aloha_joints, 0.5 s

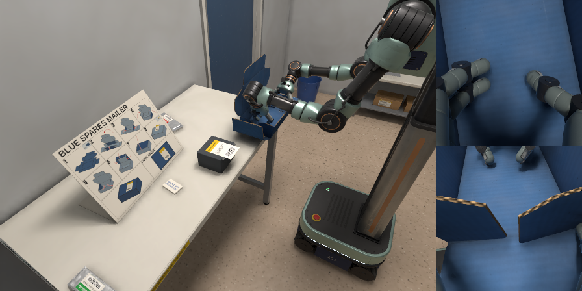R joints 12 -4 72 56 -82 -2, 492 -2 23, 6 86 -50, 100 -7 0, 126, tips 0 -88 137, 12 88 138, -12 81 143. L joints 15 2 83 32 -98 -9, 497 134 23, -2 -49 -87, -97 21 -10, 38, tips 0 27 145, 12 -28 146, -12 -28 146. Torso joints 761. Base. Camera 85 1110 750, 44 -62 -64, -84 -54 -6
[0.266, 0.033, 1.457, 0.555, -1.719, -0.161, 0.30, 0.000, 0.027, 0.145, 0.012, -0.028, 0.146, -0.012, -0.028, 0.146, 0.211, -0.076, 1.256, 0.975, -1.438, -0.042, 1.00, 0.000, -0.088, 0.137, 0.012, 0.088, 0.138, -0.012, 0.081, 0.143, 0.761, 0.000, 0.000, 0.000]

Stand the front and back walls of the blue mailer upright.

[0.255, 0.030, 1.455, 0.555, -1.701, -0.166, 0.35, 0.000, 0.032, 0.147, 0.012, -0.028, 0.146, -0.012, -0.028, 0.147, 0.243, -0.065, 1.169, 1.094, -1.442, -0.113, 1.00, 0.000, -0.095, 0.132, 0.012, 0.096, 0.132, -0.012, 0.092, 0.134, 0.761, 0.000, 0.000, 0.000]
